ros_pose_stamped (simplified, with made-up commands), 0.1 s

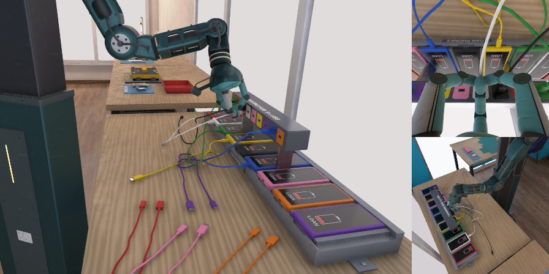R 197 -477 144, 20 -37 -91, 98 4 20, 12, tips 0 -14 137, 14 8 138, 11 -6 125. Base. Camera -693 -624 412, 90 25 -36, 28 -96 4
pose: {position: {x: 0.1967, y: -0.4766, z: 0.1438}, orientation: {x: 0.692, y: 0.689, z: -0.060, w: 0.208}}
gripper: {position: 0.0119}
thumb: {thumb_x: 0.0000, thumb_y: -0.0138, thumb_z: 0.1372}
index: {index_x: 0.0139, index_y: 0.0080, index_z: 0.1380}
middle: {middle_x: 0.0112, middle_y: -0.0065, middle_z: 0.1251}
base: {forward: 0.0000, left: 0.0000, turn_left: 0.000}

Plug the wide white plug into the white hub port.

pose: {position: {x: 0.1972, y: -0.4797, z: 0.1432}, orientation: {x: 0.693, y: 0.688, z: -0.054, w: 0.211}}
gripper: {position: 0.0000}
thumb: {thumb_x: 0.0000, thumb_y: 0.0009, thumb_z: 0.1270}
index: {index_x: -0.0062, index_y: -0.0035, index_z: 0.1218}
middle: {middle_x: 0.0106, middle_y: -0.0067, middle_z: 0.1256}
